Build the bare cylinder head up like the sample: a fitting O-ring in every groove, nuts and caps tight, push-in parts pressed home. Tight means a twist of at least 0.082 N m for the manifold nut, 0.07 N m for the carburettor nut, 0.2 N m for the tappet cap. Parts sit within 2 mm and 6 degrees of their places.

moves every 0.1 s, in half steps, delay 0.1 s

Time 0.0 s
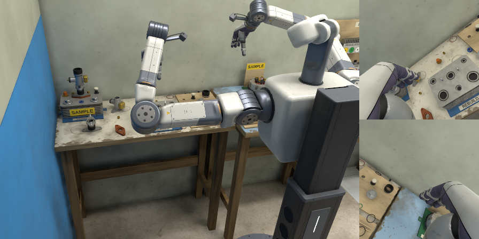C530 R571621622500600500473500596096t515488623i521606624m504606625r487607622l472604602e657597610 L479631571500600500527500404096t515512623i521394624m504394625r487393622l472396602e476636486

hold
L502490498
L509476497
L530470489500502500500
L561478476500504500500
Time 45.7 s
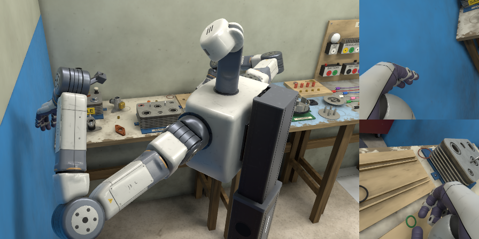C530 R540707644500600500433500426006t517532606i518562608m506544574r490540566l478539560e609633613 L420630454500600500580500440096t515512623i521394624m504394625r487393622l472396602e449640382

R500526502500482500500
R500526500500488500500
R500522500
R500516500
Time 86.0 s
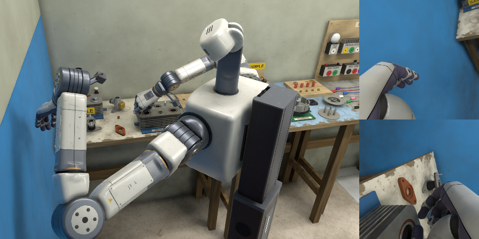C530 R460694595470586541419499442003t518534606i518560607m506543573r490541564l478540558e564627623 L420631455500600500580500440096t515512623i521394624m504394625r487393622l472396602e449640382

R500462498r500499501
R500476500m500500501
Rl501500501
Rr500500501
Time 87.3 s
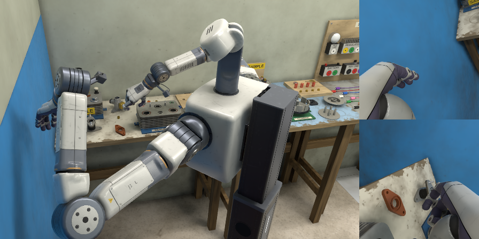C530 R449688591477592532420500441030t515515608i516578608m507544574r490541566l479539560e554620622 L420631454500600500580500440096t515512623i521394624m504394625r487393622l472396602e449640382

R429556474480496484500
R447556481482496487500
R462554487486496489500
R479546494489498494500
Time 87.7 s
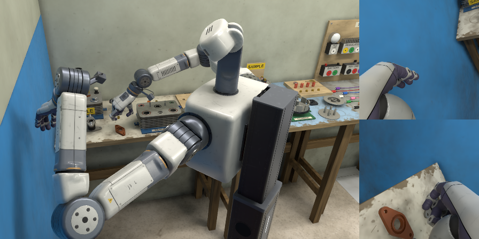C530 R437699585487597519421501438031t516515607i516578608m507544574r490541566l479539560e536626617 L420631454500600500580500440096t515512623i521394624m504394625r487393622l472396602e449640382

R490534498492498497500
R496518499494500497500
R500508500
R500502500500500500500
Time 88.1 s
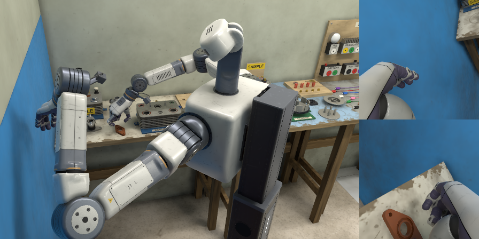C530 R434705585490599513422500438031t516515607i516578608m507544574r490541566l479539560e532633616 L420630455500600500580500440096t515512623i521394624m504394625r487393622l472396602e449640382

hold
hold
R502508502500504500500
R501520504500508500500e496494499
R501532504500514500500e496500497
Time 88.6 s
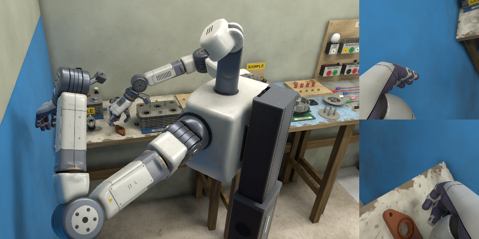C530 R434706585489598514422500438031t516515607i516578608m507544574r490541566l479539560e532633616 L420631455500600500580500440096t515512623i521394624m504394625r487393622l472396602e449640382

R499536506500516500500e494502497
R499534504e494506497
R497528504500504500500
R498520502
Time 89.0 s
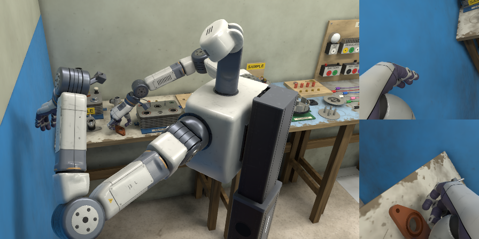C530 R435713586491599514416500445031t516515607i516578608m507544574r490541566l479539560e530634615 L420631455500600500580500440096t515512623i521394624m504394625r487393622l472396602e449640381

R498514502
R500508500
hold
hold
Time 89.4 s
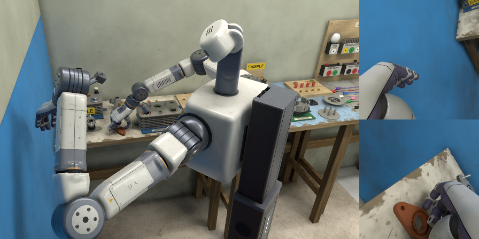C530 R434716586491599514416500445031t516515607i516578608m507544574r490541566l479539560e530635615 L420631455500600500580500440096t515512623i521394624m504394625r487393622l472396602e449640381

hold
Rt501504499i501495500
hold
Rt500504499i500495500
Rt500501499i500499499
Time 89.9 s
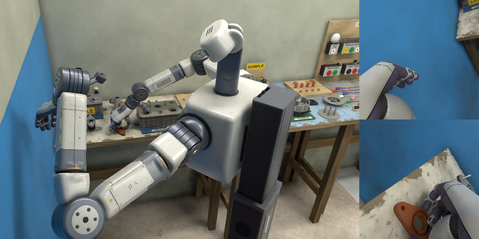C530 R434716586491599514416500445026t517518607i516575608m507544574r490541566l479539560e530635615 L420631455500600500580500440096t515512623i521394624m504394625r487393622l472396602e449640381

Rt500504499i501496498m500500498r500500498l500500499
Rt500507499i501493498m500500497r500500497l500500497
Rt500508499i501492498m500500497l501500497
Rm500500497r500500497
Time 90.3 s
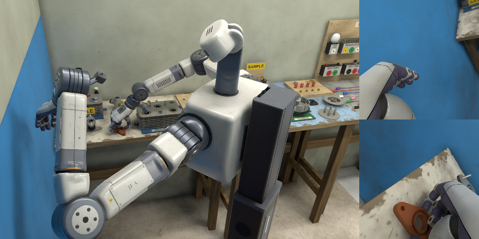C530 R434716586491599514416500445025t516519606i517574607m507544572r490541564l479539558e530635615 L420631455500600500580500440096t515512623i521394624m504394625r487393622l472396602e449640381

Rt501509498m500500497r500500497l501501498
Rm500500497l500500498
Rm500500497r500500497l500500498
R500498500i501492498m500500497l500500498
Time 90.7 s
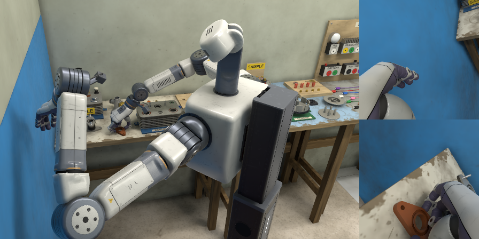C530 R434716586491599514416500445024t516520606i516574607m507544569r490540561l479540555e530635615 L420631455500600500580500440096t515512623i521394624m504394625r487393622l472396602e449640381

R500494500m500500497r500500497l500501498
R500488500
R500482500m500500497r500501498l500501498
R500478500
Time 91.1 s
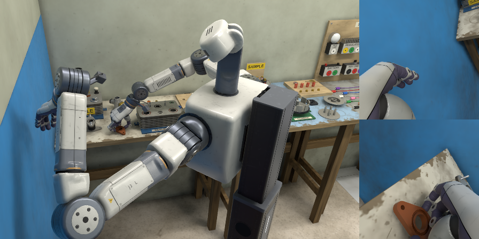C530 R434714586491599515416500445024t516520606i516574607m507544565r490541558l479541553e530634615 L420631455500600500580500440096t515512623i521394624m504394625r487393622l472396602e449640381

R500474500
R500476500m500501499r499501499l500501499
R500484500
hold
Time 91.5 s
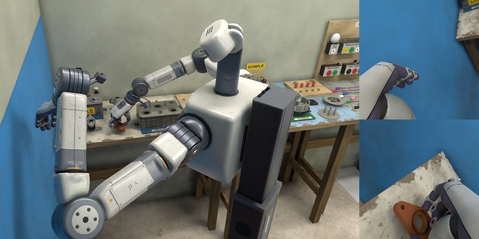C530 R434709586491599515416500445025t516520606i516574607m507545563r490542557l478542551e531632615 L420631455500600500580500440096t515512623i521394624m504394625r487393622l472396602e449640381

Rr500501499
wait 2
R500492500500506500500
R500484500498514500500
R500472500496522499500
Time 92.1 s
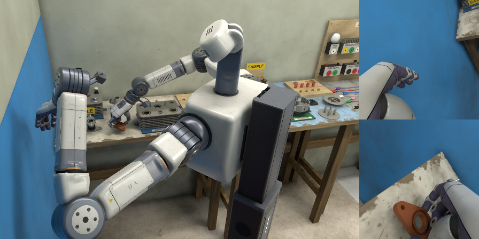C530 R434709586491599515416500447025t516520606i516574607m507545563r490543556l478542551e531632615 L420631455500600500580500440096t515512623i521394624m504394625r487393622l472396602e449640381

R502466502496526499500e506462501
R507458505496532501500e510454502
R511454508496538501500
R516454511496540499500
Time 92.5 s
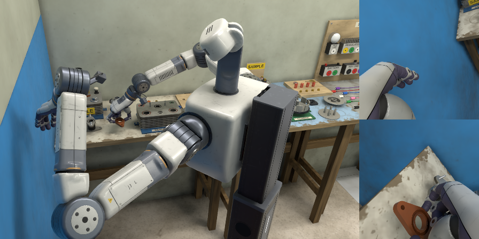C530 R435702587493599513407499462025t516520606i516574607m507545563r490543556l478542551e532625616 L420630454500600500580500440096t515512623i521394624m504394625r487393622l472396602e449640382

R520454514496540499500
R524460516496540499500
R529464519496540499500
R533468522496542499500
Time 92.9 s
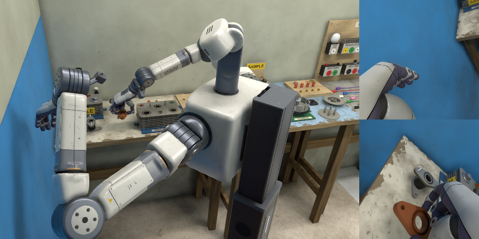C530 R439694589497599512401498489025t516520606i516574607m507545563r490543556l478542551e537619617 L420631455500600500580500440096t515512623i521394624m504394625r487393622l472396602e449640382

R536474525498542498500
R536478525498540498500e522484504
R538482525498540498500e524484504
R540486525498540498500e522488504
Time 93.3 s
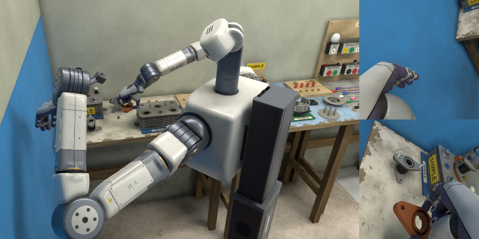C530 R446688594501599510402499518025t516520606i516574607m507545563r490543556l478542551e543616618 L420631455500600500580500440096t515512623i521394624m504394625r487393622l472396602e449640382

R542488528498540498500e520492503
R542490528498540498500e520492503
R542492528500540498500
R540492525500540498500
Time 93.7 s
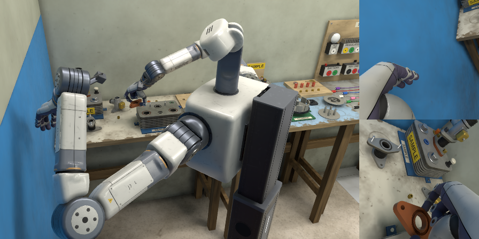C530 R455685599504600508411500545025t516520606i516574607m507545563r490543556l478542551e548614619 L420630455500600500580500440096t515512623i521394624m504394625r487393622l472396602e449640382

R540492527501540496500
R542492528501540496500
R542492528501540496500
R542492526503540496500e508490499
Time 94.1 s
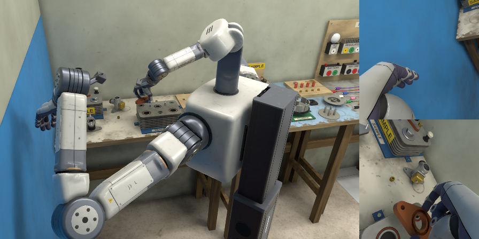C530 R463684605508599507427501568025t516520606i516574607m507545563r490543556l478542551e551614620 L420631455500600500580500440096t515512623i521394624m504394625r487393622l472396602e449640382

R542492528503540496500e508490499
R542496528503540496500e506492499
R540500527503538496500
R534506524503536496500
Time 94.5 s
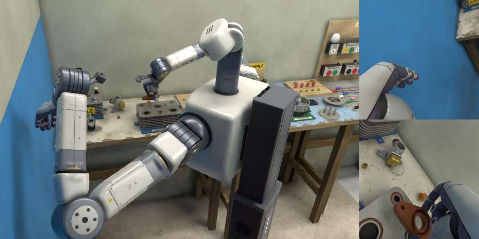C530 R472682610512599505449502586025t516520606i516574607m507545563r490543556l478542551e553612620 L420631454500600500580500440096t515512623i521394624m504394625r487393622l472396602e449640382

R529512519503532496500
R520516512503524496500
R511518506502518498500
R504518503
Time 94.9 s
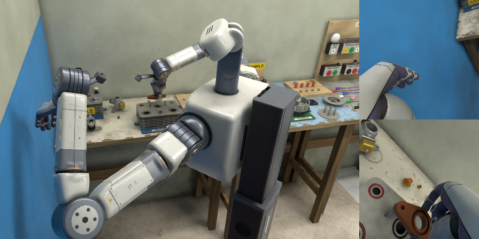C530 R478684614514599504470501595025t516520606i516574607m507545563r490543556l478542551e553613620 L420631455500600500580500440096t515512623i521394624m504394625r487393622l472396602e449640382

R500514502
R500508500
hold
hold
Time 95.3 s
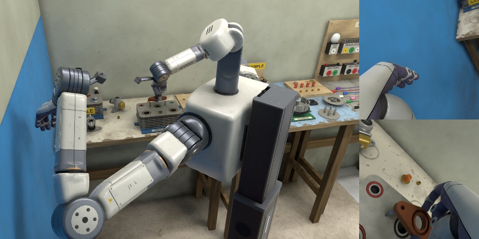C530 R479687615515599504473500596025t516520606i516574607m507545563r490543556l478542551e552614620 L420631455500600500580500440096t515512623i521394624m504394625r487393622l472396602e449640382

hold
R500502500
R500504500500500498500
R500508500
R498510500
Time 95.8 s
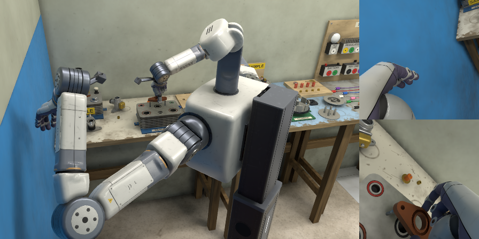C530 R479688615515599504473500596025t516520606i516574607m507545563r490543556l478542551e552615620 L420631455500600500580500440096t515512623i521394624m504394625r487393622l472396602e449640382

R498510500
R500510500
R500510500
R500514500
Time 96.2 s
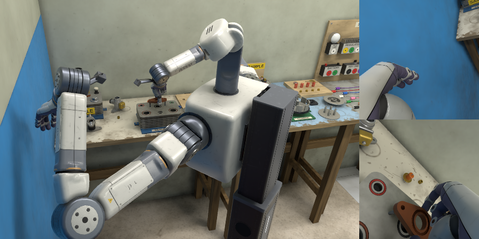C530 R479689614516599504473500596025t516520606i516574607m507545563r490543556l478542551e551616620 L420630454500600500580500440096t515512623i521394624m504394625r487393622l472396602e449640382

R500512502e498498500
R500512502
R500510500
R500512500
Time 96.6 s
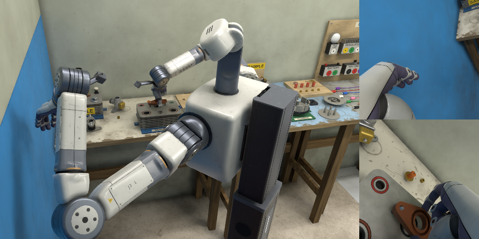C530 R479692614516599504473500596025t516519606i516574607m507545563r490543556l478542551e550616620 L420630454500600500580500440096t515512623i521394624m504394625r487393622l472396602e449640382

R500514502
R498514502
R498512500
R500510500
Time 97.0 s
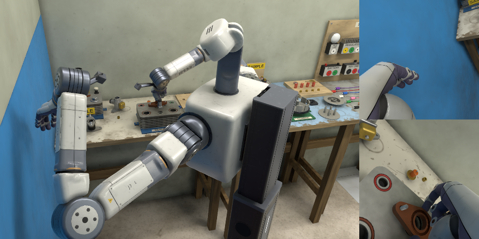C530 R479694615516599504473500596025t517519606i516574607m507545563r490543556l478542551e550617620 L420631454500600500580500440096t515512623i521394624m504394625r487393622l472396602e449640382

R500508502
hold
R500502500
hold
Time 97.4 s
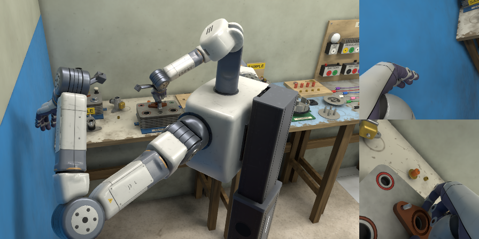C530 R479696615516599504473500596025t516519606i516574607m507545563r490543556l478542551e549618620 L420631454500600500580500440096t515512623i521394624m504394625r487393622l472396602e449640382

hold
Rt501506499i501494498
Rt500502500i500498500
Rt500499500i500501500
Rt499497501i500503500
R500500502t499497501i500503500
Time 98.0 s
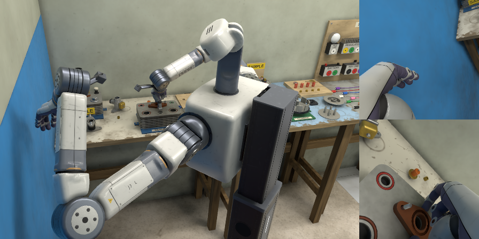C530 R479696614516599504473500596026t517519607i516575608m507545563r490543556l478542551e549618620 L420630454500600500580500440096t515512623i521394624m504394625r487393622l472396602e449640382

hold
R500500500
hold
R500498500
R498492500
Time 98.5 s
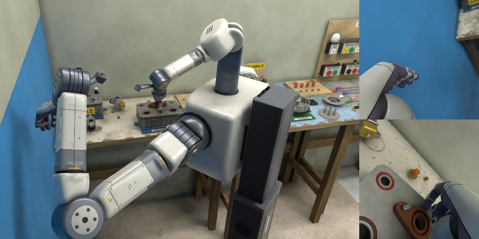C530 R479696615516599504473500596030t516516608i516578608m507545563r490543556l478542551e549618620 L420631455500600500580500440096t515512623i521394624m504394625r487393622l472396602e449640382

R498484500i499501500m500499502r500499502l500499501
R496474499m500499506r500499504l501498503
R496466499i500501500m500498507l501498506
R496466499m500499507r500499506l500500504
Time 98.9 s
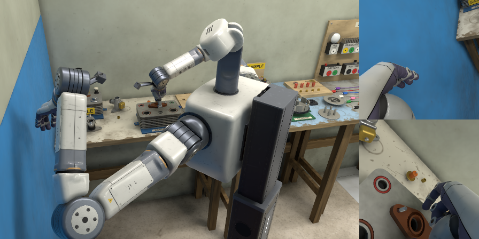C530 R478691615516599504473500596030t516516608i516579608m507543568r490541559l479540554e550616620 L420631455500600500580500440096t515512623i521394624m504394625r487393622l472396602e449640382

R498474498m500500506l500499502
R498484500r500499505l500500502
Rr500500502
Rr500500502
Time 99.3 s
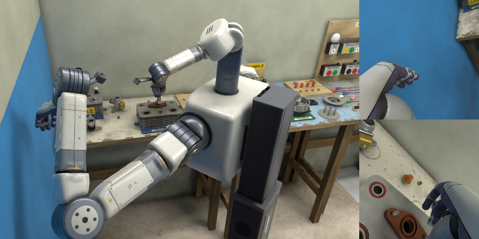C530 R478687614516599504473500596030t516516608i516579608m507543574r490540565l478540557e550615620 L420631454500600500580500440096t515512623i521394624m504394625r487393622l472396602e449640382

Rl500500501
hold
R500496500t501510499i501488500l501499502
R502486500498496500500t501511499e508488499
R508478501498488502500i501488500e526488502
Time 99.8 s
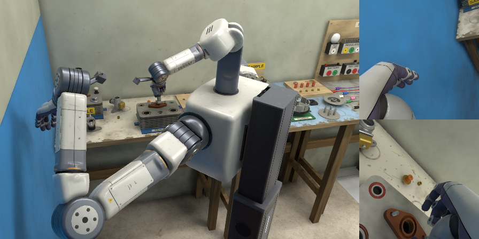C530 R478687614516599504473500596023t516520608i516573608m507543574r490540566l479539559e550615620 L420631455500600500580500440096t515512623i521394624m504394625r487393622l472396602e449640382

R516480503498478502500t501507499e544490505
R528484505496470501500i501495500
R537492506494464501500t501503500
R543498509494462501500t499495499i500498499
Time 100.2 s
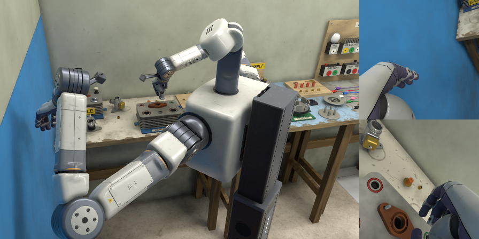C530 R482683615514599504458503591009t517530607i518564608m507543574r490540566l479539560e558613621 L420631454500600500580500440096t515512623i521394624m504394625r487393622l472396602e449640382

R547504510494460501500t500499499i501495498m500500499r500500498l500500498
R545508510494458501500t500502500i500499500m500500501r500500501l500500499
R545510510494458501500r500500501l500500501
R545510508494458501500r500500501l500500501
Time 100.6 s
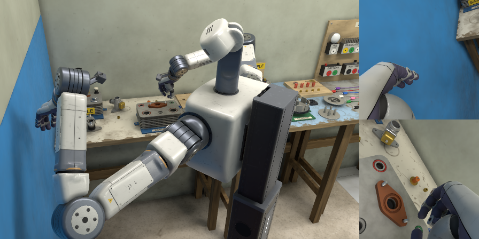C530 R491684617513599503434506575007t517530606i518560607m507543574r490540566l479539559e577617622 L420630455500600501580500440096t515512623i521394624m504394625r487393622l472396602e449640382

R545510508494460501500t500502499i500498499m500500499r500500499
R543510507494458501500t500502500i500500501m500501500r500500499
R543510509494458501500t500501500i500501500
R543510509496458501500
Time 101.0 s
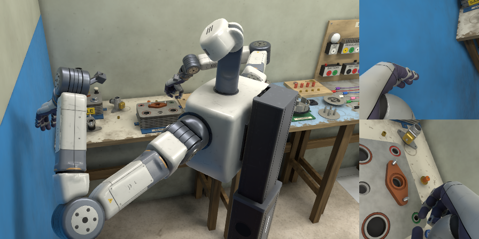C530 R500686618511599503415508552005t517532606i518561608m507544574r490540566l479539560e595624619 L420630455500600501580500440096t515512623i521394624m504394625r487393622l472396602e449640382

R545512512496458501500r500500501
R545512510496460501500
R545510510494458501500
R543510507496458501500
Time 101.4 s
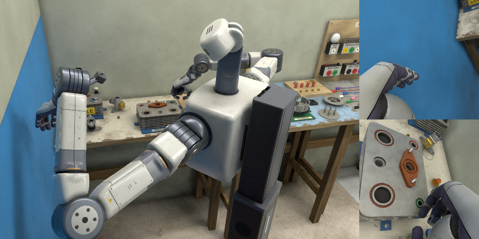C530 R509688620510600502404509526006t517532606i518562607m507544575r490540566l479539560e608630613 L420630455500600500580500440096t515512623i521394624m504394625r487393622l472396602e449640382

R545510510496458501500
R545512510496458501500
R543510509496458501500
R543510509496456501500e521518481
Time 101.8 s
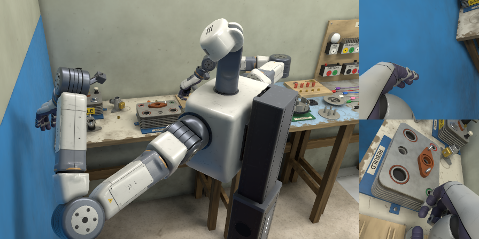C530 R517690622508600502400508497006t517532606i518562607m507544575r490540566l479539560e617634608 L420630454500600500580500440096t515512623i521394624m504394625r487393622l472396602e449640382

R545510508498456502500
R545510510498458502500
R545512508498458500500
R543512509498458500500
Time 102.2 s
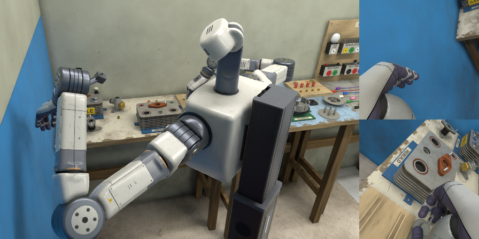C530 R528693624506600502407506464006t517532606i518562607m507544575r490540566l479539560e621638605 L420630455500600500580500440096t515512623i521394624m504394625r487393622l472396602e449640382

R543512509496458501500
R545512510496458501500
R545510510498458502500
R545510510498458502500
